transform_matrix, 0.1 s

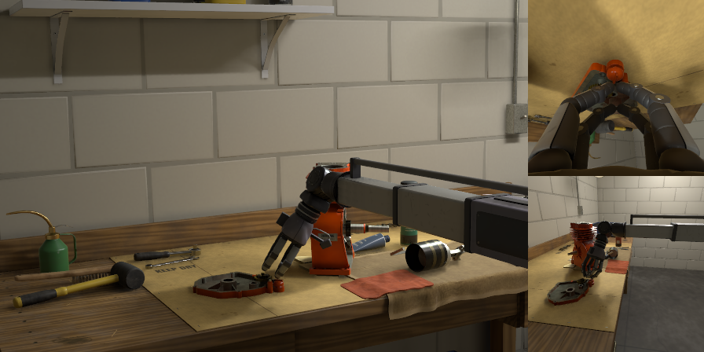R 798 -581 56, 51 15 -85, -28 96 0, 2, tips 18 -9 146, 18 8 146, -18 9 146, -18 -8 146. Camera 246 1074 531, 32 -94 -14, -95 -32 -2
matrix: -0.813 -0.276 0.513 0.798 -0.234 0.961 0.148 -0.581 -0.534 0.001 -0.846 0.056; gripper: 0.002; thumb: 0.018 -0.009 0.146; index: 0.018 0.008 0.146; middle: -0.018 0.009 0.146; ring: -0.018 -0.008 0.146

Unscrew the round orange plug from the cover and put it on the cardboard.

matrix: -0.834 0.169 0.525 0.799 0.143 0.986 -0.090 -0.587 -0.533 0.000 -0.846 0.057; gripper: 0.007; thumb: 0.018 -0.012 0.146; index: 0.018 0.011 0.146; middle: -0.018 0.011 0.146; ring: -0.018 -0.011 0.146
